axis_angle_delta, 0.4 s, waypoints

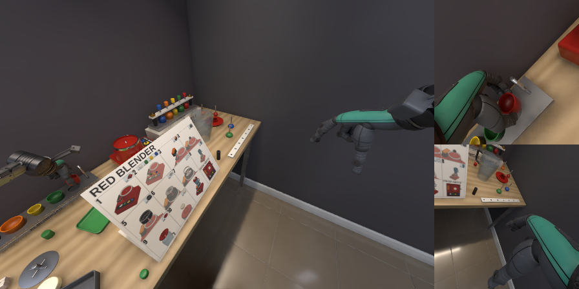R 380 -293 331, 0 0 -100, 97 26 0, 96, tips 15 -12 123, 23 106 124, 6 106 125, -10 40 66, -21 39 60. L 497 621 69, 1 0 -100, -69 -72 -1, 35, tips 15 -22 124, 23 -72 125, 6 -72 125, -10 -42 56, -22 -42 51. Base. Head 0 36. Camera 110 0 573, 78 0 -63, 0 -100 0

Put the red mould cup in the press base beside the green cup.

right position: 0.0 0.0 0.0; thumb: 0.0 0.0 0.0; index: 0.0 0.0 0.0; middle: 0.0 0.0 0.0; ring: 0.0 0.0 0.0; little: 0.0 0.0 0.0
left position: -0.8 0.7 -0.8; gripper: 2.0; thumb: 0.0 -0.9 -0.1; index: -0.1 0.6 -0.1; middle: 0.0 0.6 -0.1; ring: 0.0 0.0 0.0; little: 0.0 0.0 0.0
base: 0.0 0.0 0.0
head: -0.2 -0.2
